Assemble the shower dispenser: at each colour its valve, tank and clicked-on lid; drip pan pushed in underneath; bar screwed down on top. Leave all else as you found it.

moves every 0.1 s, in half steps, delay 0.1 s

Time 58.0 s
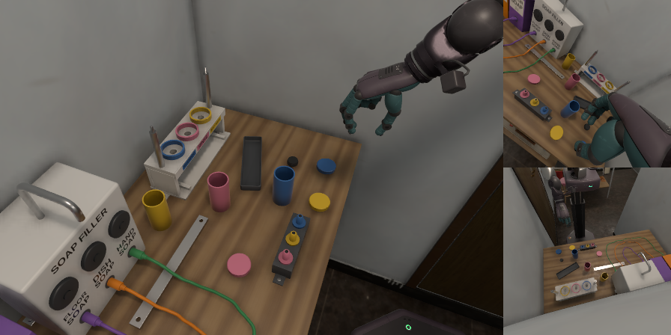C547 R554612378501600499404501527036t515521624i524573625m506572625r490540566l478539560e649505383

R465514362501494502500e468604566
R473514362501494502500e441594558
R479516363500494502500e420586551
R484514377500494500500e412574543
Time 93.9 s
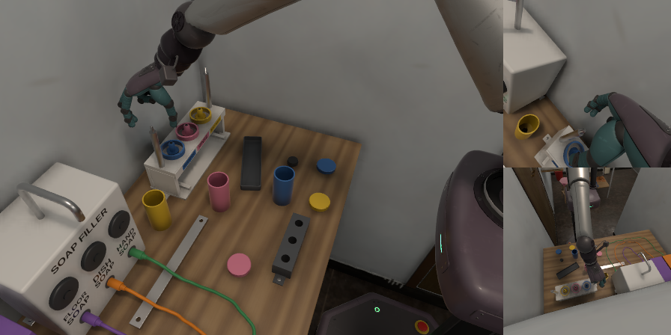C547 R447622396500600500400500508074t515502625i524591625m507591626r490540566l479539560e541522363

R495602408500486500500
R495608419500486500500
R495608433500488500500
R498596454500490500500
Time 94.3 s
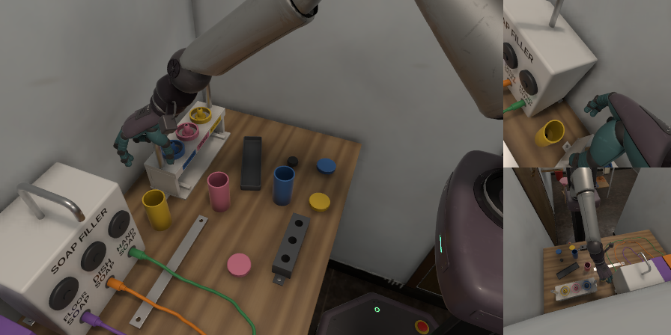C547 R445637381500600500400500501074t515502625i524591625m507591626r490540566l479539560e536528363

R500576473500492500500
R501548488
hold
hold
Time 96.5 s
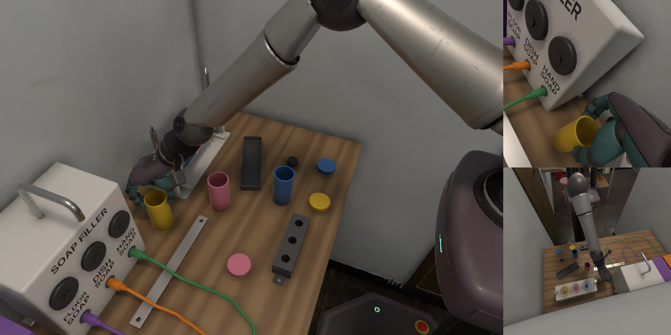C547 R444661375500600500400500495046t515514624i524575625m506575625r490540565l479539559e531544372

Rt503532492i498483496m499484495r500500497
Rr500500497l501500497
R502496500r500500497
R502480500r500500497l500500498
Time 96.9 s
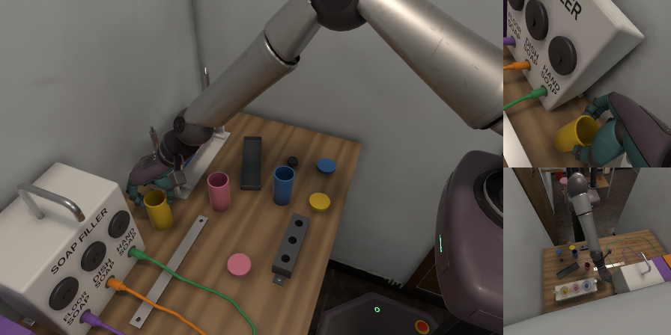C547 R444661375500600500400500495044t515516624i523574625m506574625r491540561l480539555e531544372

R502456500r500500497l500500498
R502420500
R505390503r499501498l500501498
R508370510
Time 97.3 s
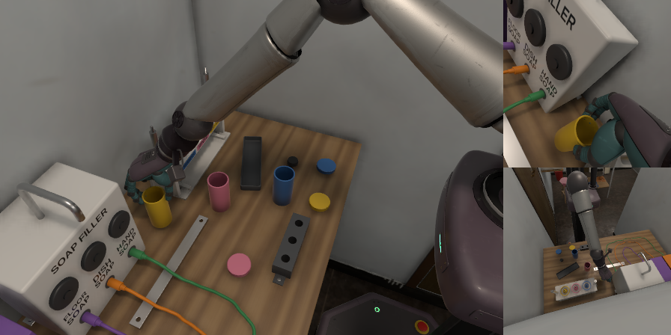C547 R444654375500600500400500495044t515516624i523574625m506574625r491540558l479539553e533537369

R513362515
R517360525e543414459
R524362537r500502499l500501499
R535374553
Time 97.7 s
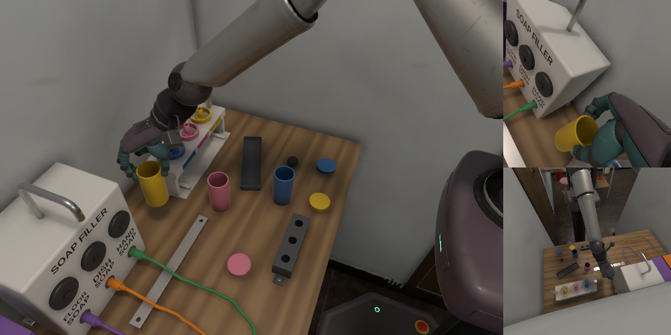C547 R446636377500600500400500495044t515516624i523574625m506574625r490541557l479540552e538526364

R545394570
R557426590
R562452603
R565474618
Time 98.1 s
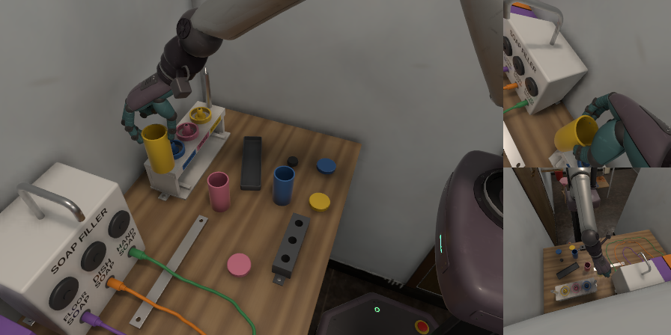C547 R452618387500600500400500495044t515516624i523574625m506574625r490542556l478541551e547516363

R560486627
R550492635
R539494639
R524494643
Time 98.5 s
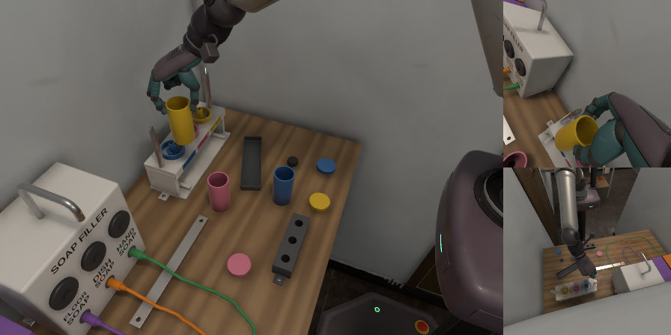C547 R462615409500600500400500495044t515516624i523574625m506574625r490542556l478541551e554518375

R513496643
R503502643
R497512641500502500500
R495534626
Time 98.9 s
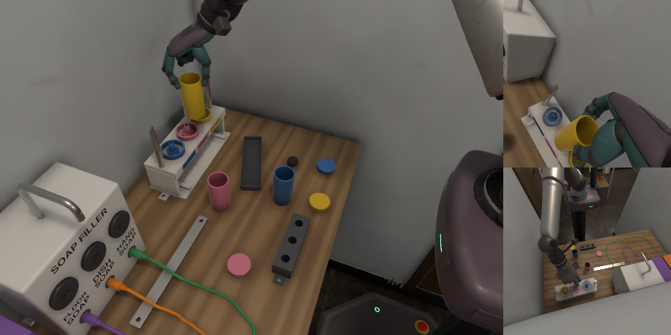C547 R464615428500600500400500495044t515516624i523574625m506574625r490542556l478541551e554525383

R496554604
R498564569
R499562539
R500544516
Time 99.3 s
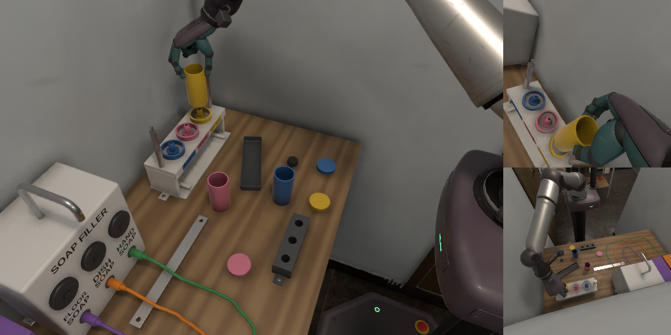C547 R464623447500600499400500496044t515516624i523574625m506574625r490542556l478541551e550545393

hold
hold
hold
hold
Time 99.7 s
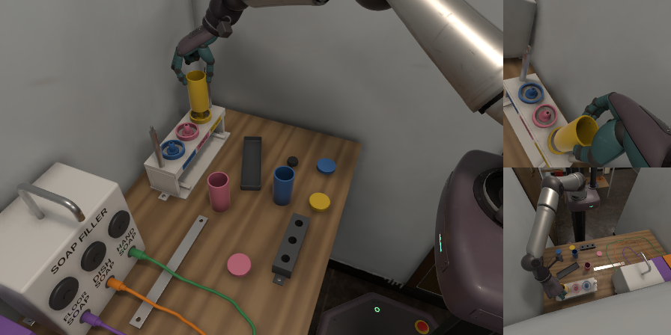C547 R464627449500600500400500496044t515516624i523574625m506574625r490542556l478541551e550547394

R501500496
R501504496
R499510496
R499512496
R499514496
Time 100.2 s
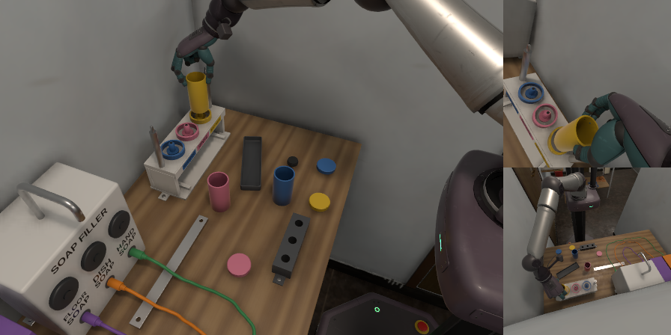C547 R463629449500600500400500496044t515516624i523574625m506574625r490542556l478541551e550548394

R500514498
R502514499
R502512499
R502512499
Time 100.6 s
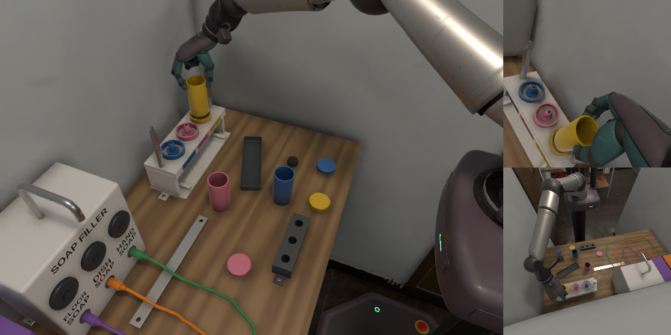C547 R463631449500600500400500496044t515516624i523574625m506574625r490542556l478541551e549549394

R502514499
R502514499
R502514499
R503514497
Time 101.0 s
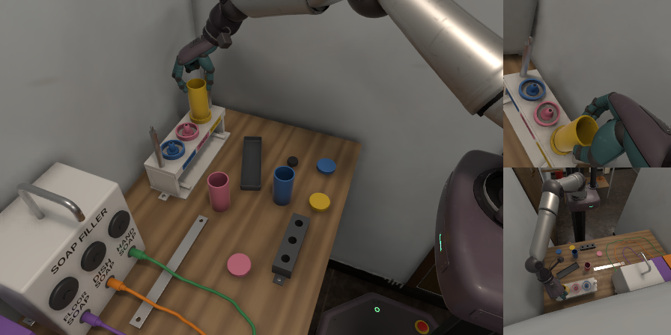C547 R463634449500600500400500496044t515516624i523574625m506574625r490542556l478541551e549550395

R503514497
R501514496
R500510498
Re491508496
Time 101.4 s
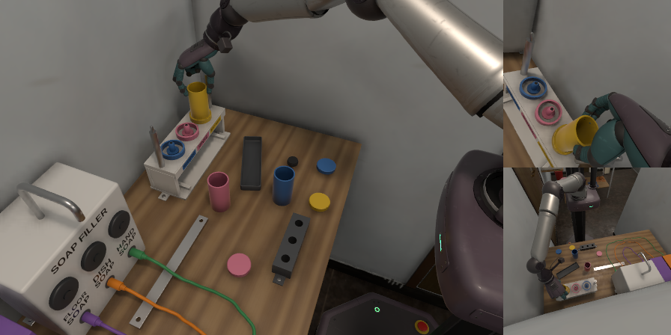C547 R463636448500600500400500496044t515516624i523574625m506574625r490542556l478541551e549552395

hold
hold
hold
hold
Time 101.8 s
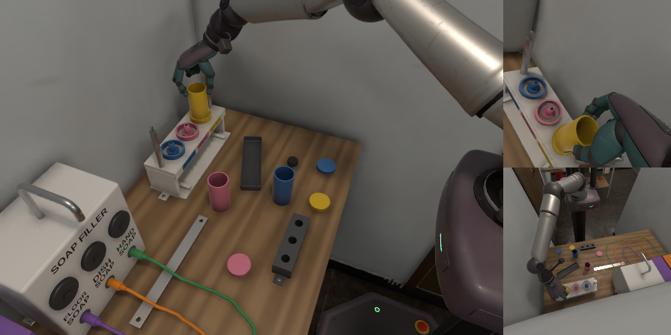C547 R463636449500600500400500496044t515516624i524574625m506574625r490542556l478541551e548552395

R502498499t502527494i499485497m500487496
R502496499t501512498i499494499m500494498
R502494499t500499500i500501500m500501500
R502490499t500497500i500503500m500503500
R502474499t500496500i500505500m500505500
R503456497t500488500i500514500m500514500r500500503l500500502
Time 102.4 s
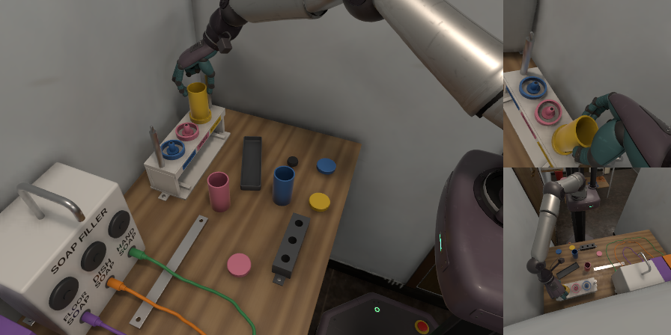C547 R463635449500600500400500496050t515512624i524578625m506577625r490542556l478541551e548551394

R505446487500502500500t500488500i500514500m500514500r500499504l500499503
R511446472500504500500t500493500i500509500r500497504l501498506
R520468441500508500500r500499505
R529496410500510500500r500499504l500500503
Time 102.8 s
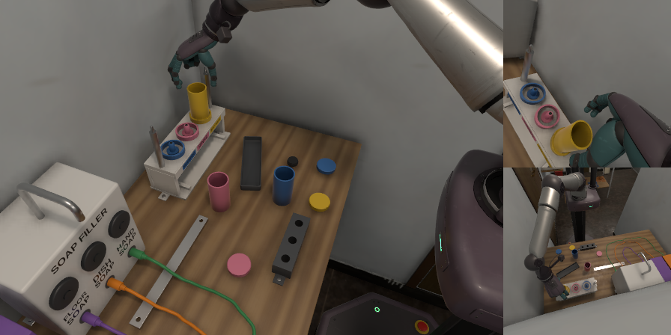C547 R464628445500600500400500498074t515502624i524591625m506591625r490540562l479539557e550542392

R537526386500514500500r500501503l500500502
R542546374500514500500r500500502l500500502
R544558367500516500500r500500502
R544564365500516498500
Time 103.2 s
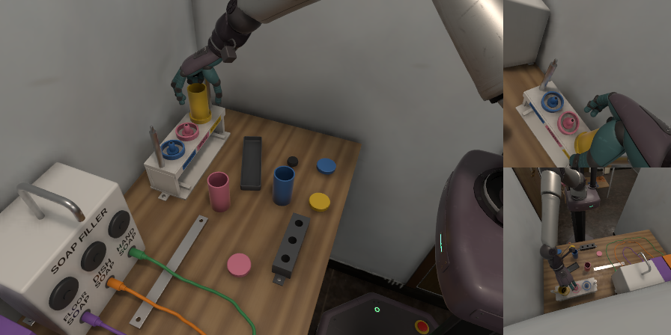C547 R469633427499600500400499506074t515502624i524591625m506591625r490540565l478539559e554529386

R544566365500516498500
R544566365500516498500
R544564367500516500500
R543562372500516500500
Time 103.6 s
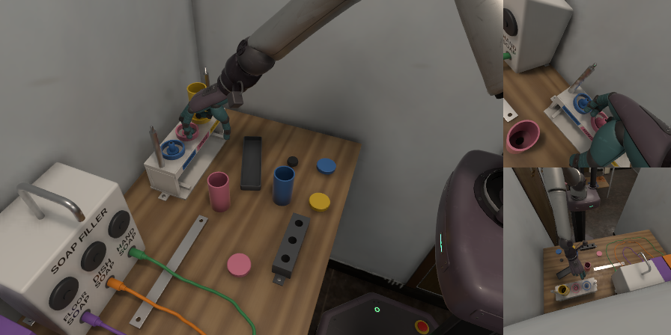C547 R475644405500600500401500515074t515502624i524591625m506591625r490540566l478539559e557525385

R538552392500514500500
R530540415500510500500
R519522447
R511510472
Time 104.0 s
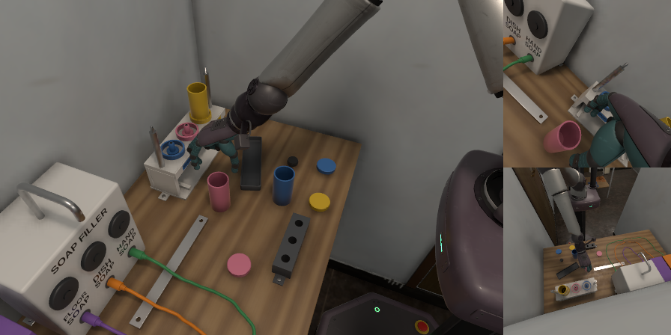C547 R480651390500600500402500521074t515502624i524591625m506591625r490540566l478539559e559528389

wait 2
R502500499
hold
R502502499t500505500i500495500m500495500
R502512500
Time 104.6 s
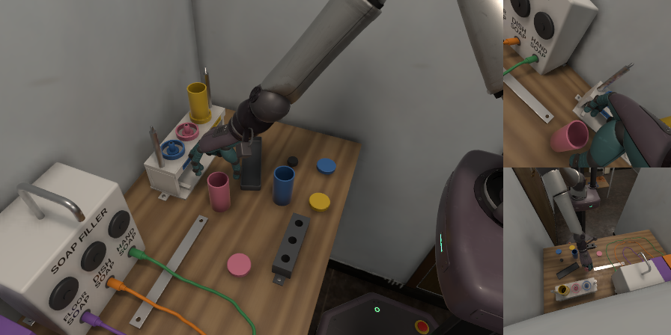C547 R480652389500600500402500521074t515502624i524591625m506591625r490540566l478539559e560529390

R502524500t500505500i500495500m500495500
R502536500500502500500t500505500i500495500m501495500e494538523
R502542500i500495500m501495500e494542525
R502540500t500504500i500495500m500495500e496544526
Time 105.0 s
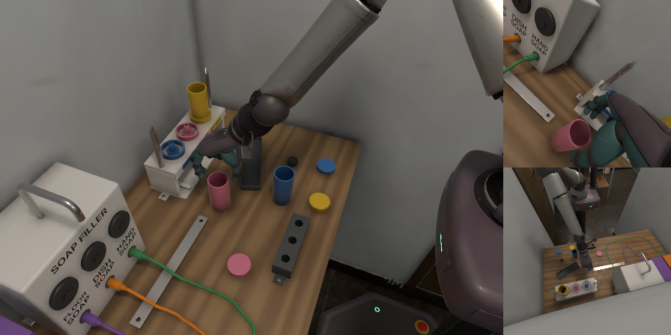C547 R480656389500600500402500522060t515509624i524583625m506584625r490540566l478539559e559533393

R502532500t500504500i500495500m500495500e497536520
R500522500t500504500i500495500m500495500e497526514
R500512498t500504500i500495500m500495500e498516508
Rt500504500i500495500m500495500e497508503
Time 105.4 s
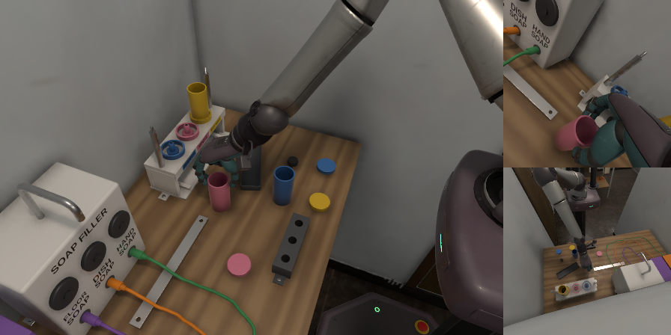C547 R480661389500600500402500522051t515513624i524578625m506578625r490540566l478539559e559537395

R502502499t500499500i500495500m500501500
Rt501506500i500498500m500498500
Rt502519497i499493499m500492498r500500498l501500498
Rt503531493i499488497m499487496r500500497
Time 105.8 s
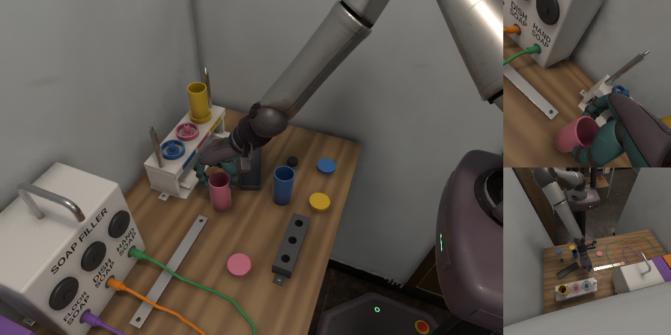C547 R480661389500600500402500522047t515513624i524574626m506576625r490540566l478539559e559538396

Rt502532492i498485497m499486496r500500497l501500497
Rt502532491i498483496m499483495r500500497
Rr500500497l500500498
R502496500r500500497l500500498
